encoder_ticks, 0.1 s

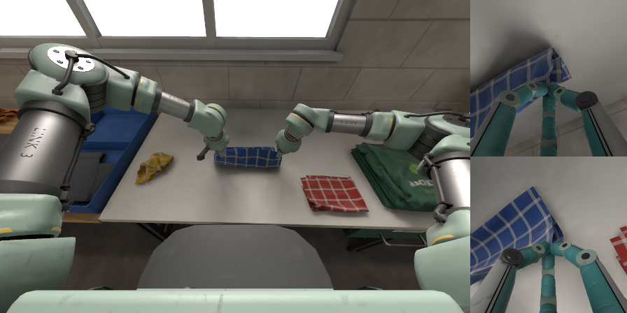R joints 89 41 -100 106 -139 86 17, 564 -197 937, 36 -1 -93, -82 -48 -31, 1, tips 0 -6 148, 5 7 147, -9 5 147. L joints 107 15 -126 100 92 -63 14, 573 68 939, 39 0 -92, 7 100 3, 2, tips 0 8 148, 9 -4 147, -9 -4 148. Torso joints 397. Base. Head 0 49. Camera 105 -1 1429, 66 0 -75, 0 -100 0
3060,2511,912,3260,462,3031,2241,1,0,-6,148,5,7,147,-9,5,147,3260,2224,610,3186,3091,1327,2210,2,0,8,148,9,-4,147,-9,-4,148,397,0,0,2048,2048,2601

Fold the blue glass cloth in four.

3030,2527,899,3316,421,3033,2290,27,0,18,132,-21,-12,125,19,-11,125,3227,2236,616,3242,3040,1298,2285,27,0,-17,132,-20,11,125,22,12,124,398,0,0,2048,2048,2601
